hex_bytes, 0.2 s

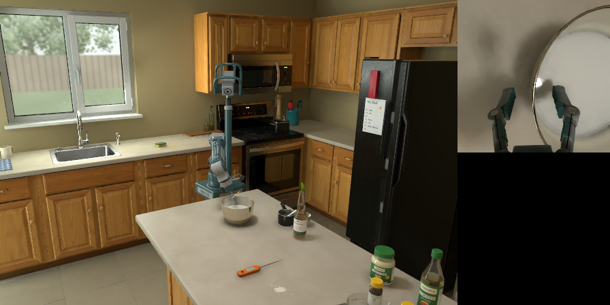R 35 770 1796, 44 89 -11, 13 -19 -97, 44. Base. Camera 1762, 0 27 96, 100 0 0

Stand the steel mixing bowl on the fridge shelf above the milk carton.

7FE8048598008008005E1800800800
